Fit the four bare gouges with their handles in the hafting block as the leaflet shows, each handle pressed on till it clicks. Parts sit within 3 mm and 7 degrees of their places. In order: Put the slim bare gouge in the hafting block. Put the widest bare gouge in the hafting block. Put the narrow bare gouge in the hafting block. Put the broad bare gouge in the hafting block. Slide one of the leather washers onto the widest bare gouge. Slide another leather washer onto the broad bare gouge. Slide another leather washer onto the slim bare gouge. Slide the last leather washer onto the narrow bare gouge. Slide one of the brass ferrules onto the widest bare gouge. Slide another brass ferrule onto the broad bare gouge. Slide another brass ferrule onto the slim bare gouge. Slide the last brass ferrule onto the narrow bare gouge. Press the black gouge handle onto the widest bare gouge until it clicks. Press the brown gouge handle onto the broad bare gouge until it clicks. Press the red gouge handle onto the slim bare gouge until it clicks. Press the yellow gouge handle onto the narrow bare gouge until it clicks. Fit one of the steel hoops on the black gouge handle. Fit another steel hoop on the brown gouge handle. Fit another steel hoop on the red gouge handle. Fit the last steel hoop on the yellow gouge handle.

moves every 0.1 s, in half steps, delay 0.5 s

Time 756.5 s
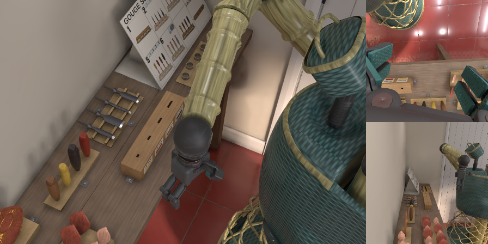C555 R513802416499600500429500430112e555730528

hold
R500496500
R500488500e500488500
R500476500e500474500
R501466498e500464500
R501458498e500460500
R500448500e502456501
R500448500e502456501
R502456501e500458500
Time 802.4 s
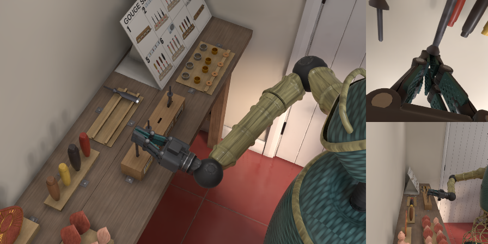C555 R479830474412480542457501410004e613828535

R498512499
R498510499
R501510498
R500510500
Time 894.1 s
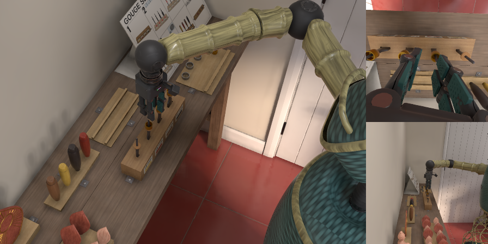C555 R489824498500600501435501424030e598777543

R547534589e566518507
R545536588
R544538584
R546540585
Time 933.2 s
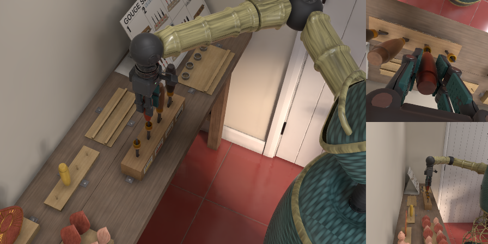C555 R485816492500600500457500410027e595767541

R501510498
R499510498
R498510499
R500510500
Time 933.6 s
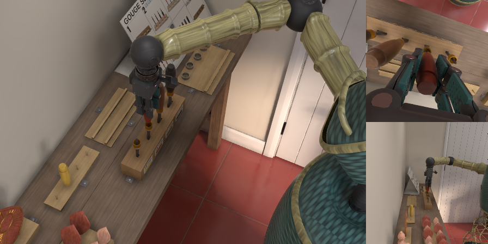C555 R485818492500600500457500410027e595768541

R501510498
R501510498
R500510500
R500510500
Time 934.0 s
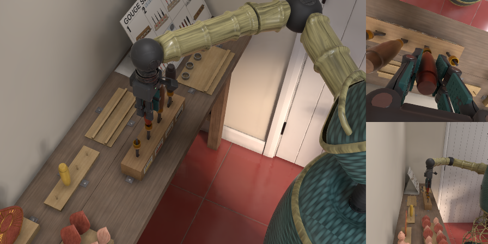C555 R485821492500600500457500410027e595769541

R500510500
R501510498
R501510498e498510499
R500512500e498512499
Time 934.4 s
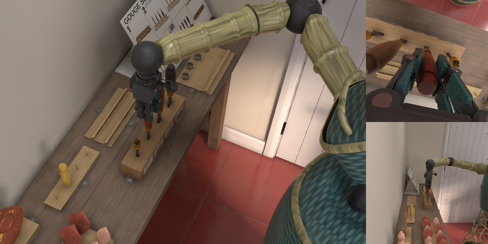C555 R485823492500600500457500410027e595770541

R500514500e498512499
R500500500e502498501
hold
hold
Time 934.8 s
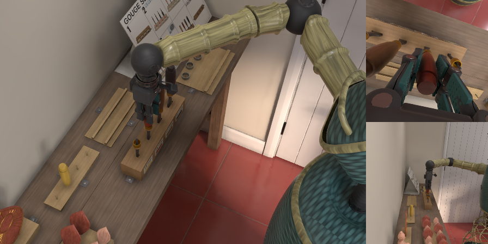C555 R485825492500600500457500410027e595771541

hold
hold
hold
R499500498500500500517
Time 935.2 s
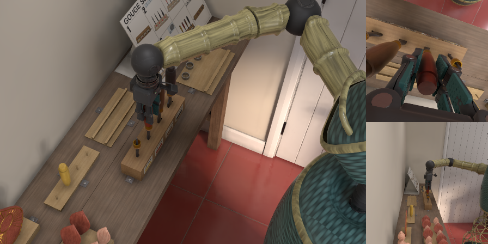C555 R485825492500600500457500410027e595772542

hold
hold
hold
R500490500
R500472500
